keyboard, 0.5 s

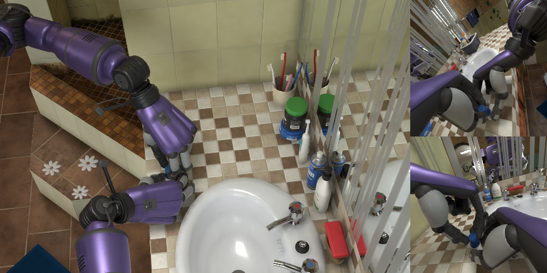R -170 1567 1056, 9 63 77, 99 -1 -11, 26, tips 26 55 217, 41 107 220, 12 108 219, -18 75 98, -39 73 89. L -168 1513 1065, 1 100 1, -71 0 70, 16, tips 27 -59 217, 41 -105 219, 10 -98 218, -18 -74 98, -39 -73 89. Camera 2458, -3 79 62, 100 4 0

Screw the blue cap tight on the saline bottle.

R> f1 x15 L> f1 e23 x16 index 0 2 0 middle 1 -3 1 ring 0 -1 -1
